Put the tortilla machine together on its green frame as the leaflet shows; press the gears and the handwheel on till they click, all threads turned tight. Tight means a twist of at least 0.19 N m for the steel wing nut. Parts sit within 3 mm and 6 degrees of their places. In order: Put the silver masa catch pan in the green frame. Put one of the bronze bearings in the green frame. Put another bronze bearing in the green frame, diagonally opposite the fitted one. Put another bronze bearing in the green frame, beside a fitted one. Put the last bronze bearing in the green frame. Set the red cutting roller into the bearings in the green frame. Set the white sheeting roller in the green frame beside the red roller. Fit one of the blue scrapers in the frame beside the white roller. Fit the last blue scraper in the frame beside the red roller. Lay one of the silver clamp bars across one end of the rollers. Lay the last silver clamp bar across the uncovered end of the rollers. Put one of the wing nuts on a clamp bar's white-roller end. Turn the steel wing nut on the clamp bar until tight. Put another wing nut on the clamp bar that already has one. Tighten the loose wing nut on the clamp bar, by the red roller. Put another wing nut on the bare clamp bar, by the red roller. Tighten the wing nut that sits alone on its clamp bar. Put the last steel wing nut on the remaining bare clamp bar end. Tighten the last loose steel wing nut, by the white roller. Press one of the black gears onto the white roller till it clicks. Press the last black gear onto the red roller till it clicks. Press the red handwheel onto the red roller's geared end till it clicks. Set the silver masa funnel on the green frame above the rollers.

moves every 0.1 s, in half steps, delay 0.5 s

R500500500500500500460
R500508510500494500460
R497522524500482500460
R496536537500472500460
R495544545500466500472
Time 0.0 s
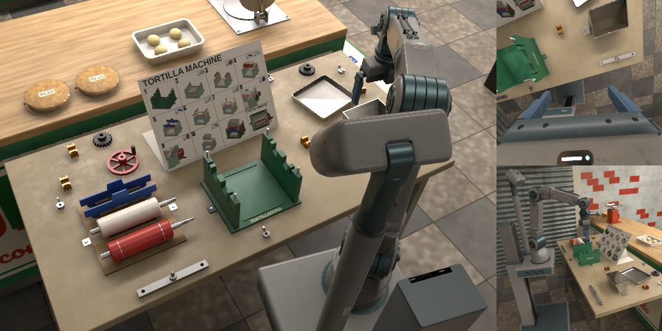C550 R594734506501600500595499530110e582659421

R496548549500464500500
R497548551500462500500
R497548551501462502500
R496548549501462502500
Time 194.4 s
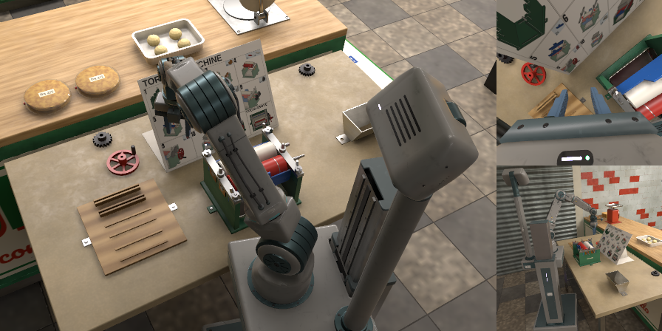C550 R459773509498600506599502488044e488673432

R400492545508476504500
R400492545510476503500
R402494544508474501500
R401504543510472503500
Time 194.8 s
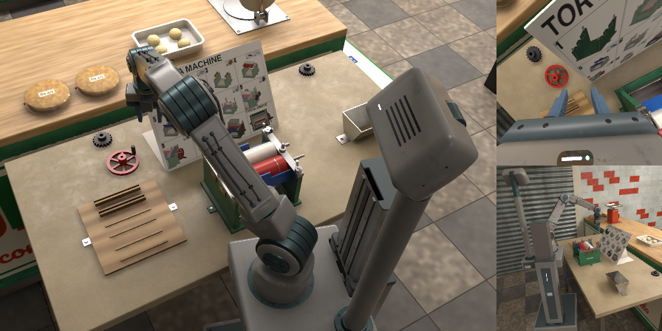C550 R438771519496599511600504506044e478681438

R406518544508472504500
R423548537510470503500
R442578526511468505500
R468596513511470505500
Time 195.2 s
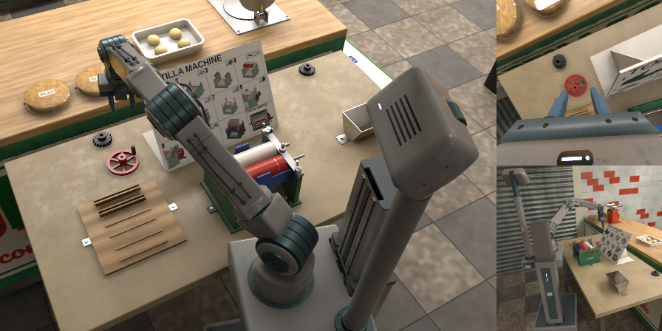C550 R417769529492599515597504524044e469694446

R487602506510474503500
R498604501508476501500
R500596500507478503500
R500574500505482504500
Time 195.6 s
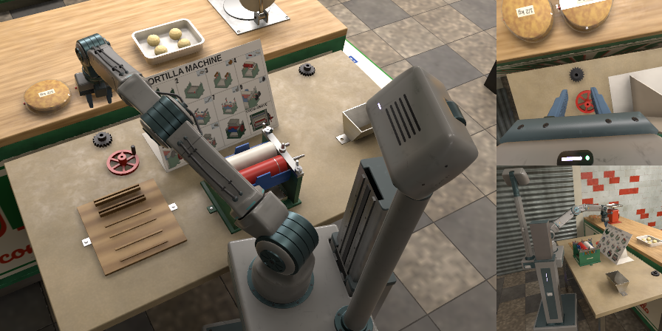C550 R399776538488597519589503545044e463713458

R501550502504488502500
R500524500
hold
hold
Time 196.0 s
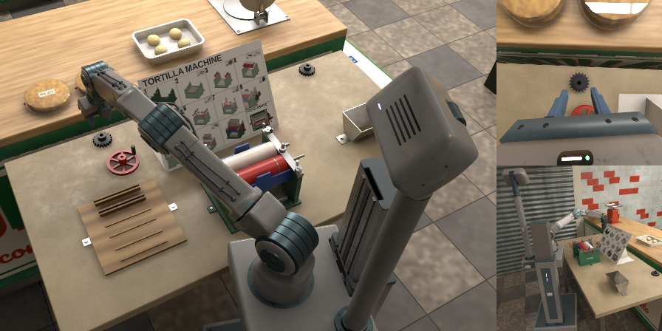C550 R396798539482596522579501561044e461721459

hold
hold
R497512502
R495524506
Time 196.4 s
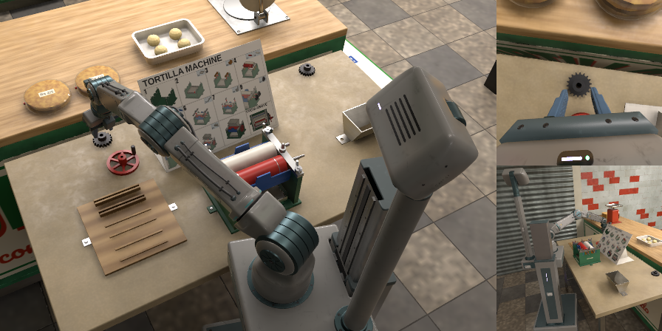C550 R396807539479595523574500567044e460724461

R491534509
R491532509503500500500
R493530505
R493522505
R498512504
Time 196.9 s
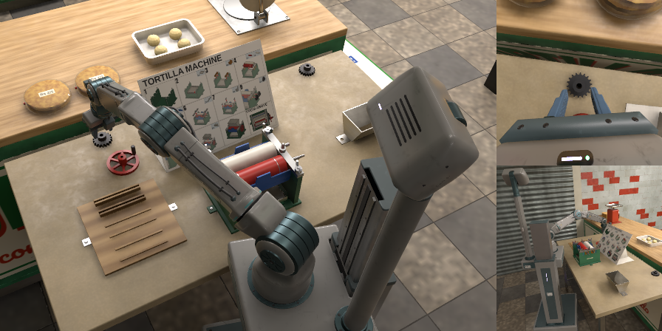C550 R396809539479595523574500567044e460724461

hold
hold
R499500498
R499500498500500500460
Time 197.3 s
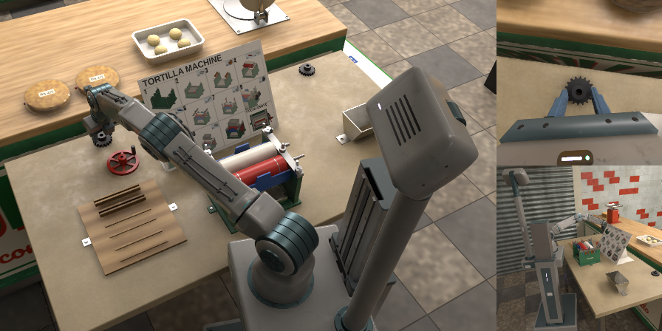C550 R394815541479595524574500567044e459731463

R500500500500500500460
R500500500500500500461
hold
hold
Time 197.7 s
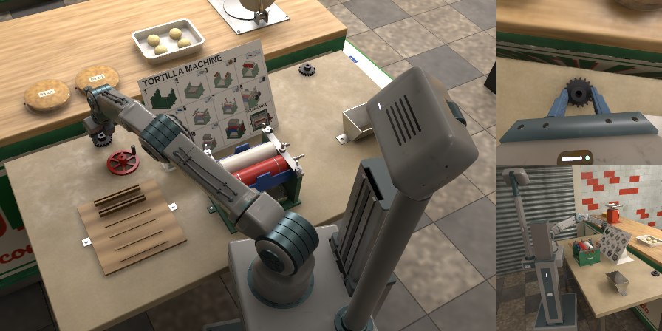C550 R394816541479595524574500567044e459733463

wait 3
R500478500498500501500
R500454500497500502500
R499422498493502507500
R498402497490504510500
R497390500488504514500
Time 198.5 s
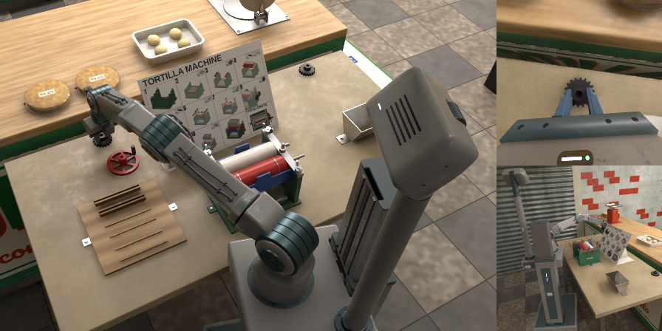C550 R394816541479595524574500567027e459733463

R496388498486504515500
R496388498486504515500
R498388497486504515500
R507392493484504516500
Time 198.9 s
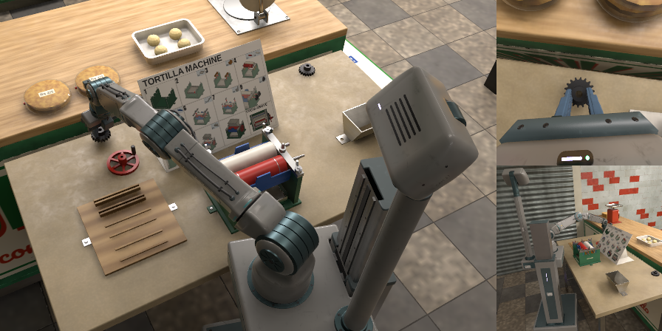C550 R394808541477595521575503566027e461728463

R524398488483506517500e535444498
R550416477483506517500
R575440467483506517500
R590468461483506517500
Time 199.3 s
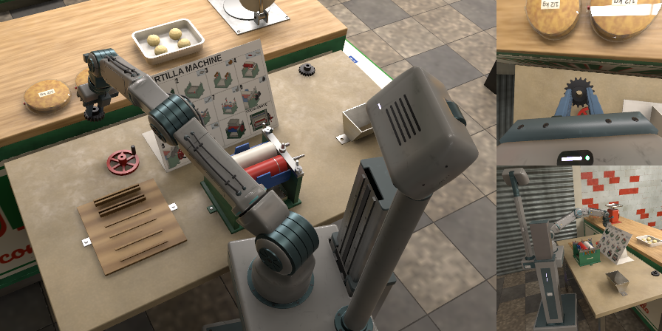C550 R393784540468594513576517563027e467717465

R599490460484506516500
R601500459485504513500
R601500459485504513500
R601502459485504513500
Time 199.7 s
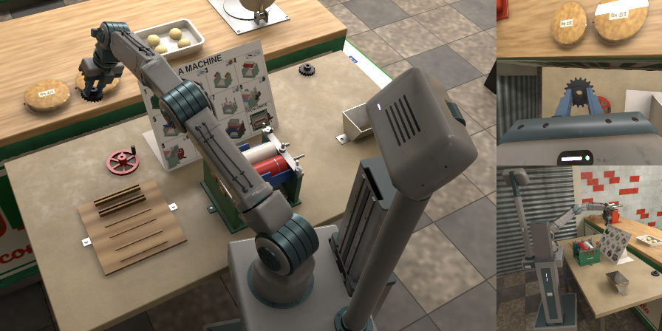C550 R398763538457590504575533557027e475704464

R601502459485504513500
R601502459485504513500
R602500461485504513500
R600500462485504513500
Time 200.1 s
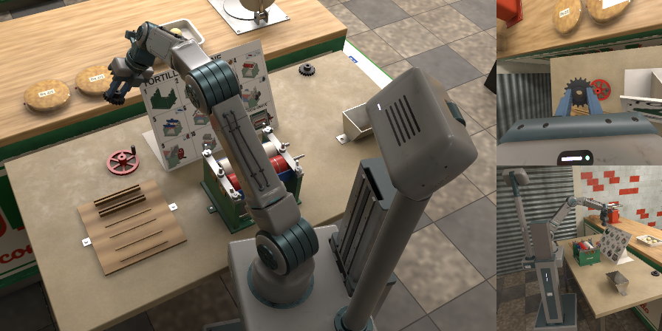C550 R415759530447584498572547550027e491685458

R600500462485504513500
R602502461486504512500
R602502461485504513500
R602500465486504515500
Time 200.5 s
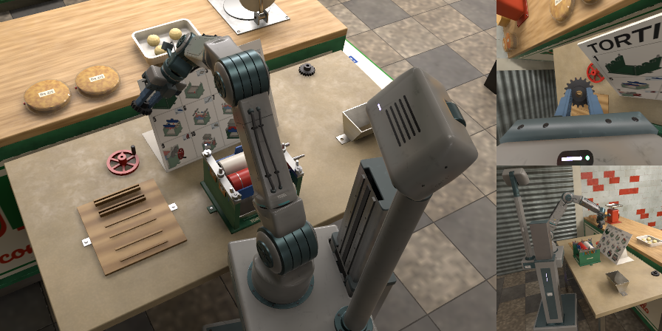C550 R439759519437577490568561541027e506675453

R604500474486504515500
R607500486485504513500
R607502496483502514500
R607502510484504516500
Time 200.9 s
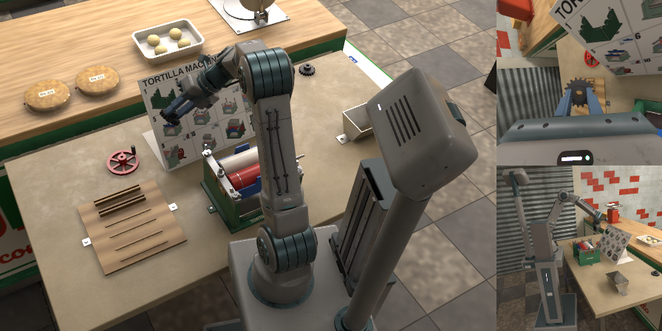C550 R460760510429569486562571533027e517669449

R605502522486504515500
R605502524485504513500
R604502527485504513500
R604502530486504515500
